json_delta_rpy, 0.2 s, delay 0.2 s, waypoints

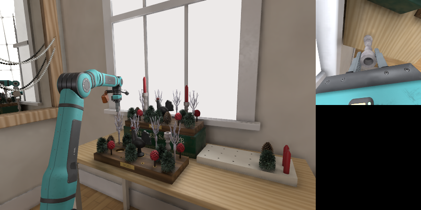R 715 387 212, 0 0 -100, -79 -61 0, 37. Camera -162 -694 445, 78 60 -15, 61 -79 -2

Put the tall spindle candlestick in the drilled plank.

{"arm": {"position": {"x": -0.3, "y": -0.2, "z": 3.1}, "rotation": {"roll": -0.2, "pitch": -0.6, "yaw": -0.5}, "grip": 0.24}}
